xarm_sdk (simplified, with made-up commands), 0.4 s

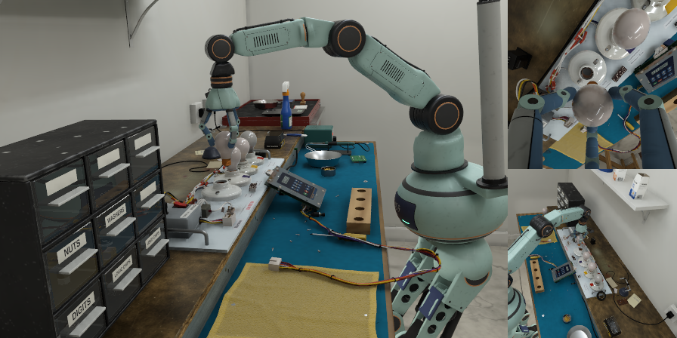R 620 53 1101, 0 0 -100, -99 14 0, 55, tips 0 -35 146, 31 18 146, -32 18 146. Base. Camera 694 1391 1385, -11 -96 -27, -99 12 -4
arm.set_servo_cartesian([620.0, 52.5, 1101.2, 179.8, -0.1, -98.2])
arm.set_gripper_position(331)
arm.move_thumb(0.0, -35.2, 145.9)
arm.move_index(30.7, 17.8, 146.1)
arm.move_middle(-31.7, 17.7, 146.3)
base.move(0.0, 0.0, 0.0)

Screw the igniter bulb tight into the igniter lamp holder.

arm.set_servo_cartesian([631.9, 47.4, 1089.4, 179.9, -0.1, -98.3])
arm.set_gripper_position(242)
arm.move_thumb(0.0, -22.4, 142.1)
arm.move_index(15.5, 9.0, 140.5)
arm.move_middle(-14.5, 7.1, 140.3)
base.move(-0.1, -0.2, 0.0)
